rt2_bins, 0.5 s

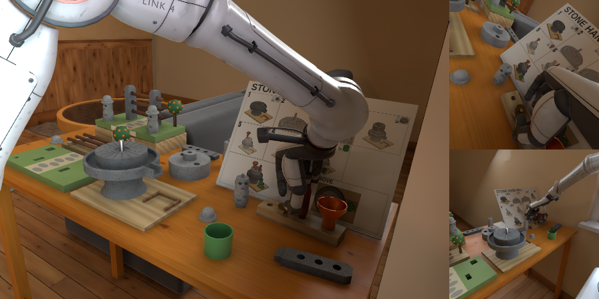R 649 -186 42, 2 2 -100, 81 58 3, 23, tips 24 36 155, 24 97 156, 9 62 105, -14 57 94, -30 55 85. Camera 5 -411 414, 80 49 -35, 53 -84 5

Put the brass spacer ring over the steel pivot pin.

0 128 128 120 128 128 128 212 128 128 128 128 128 128 128 128 128 128 128 128 128 128 128
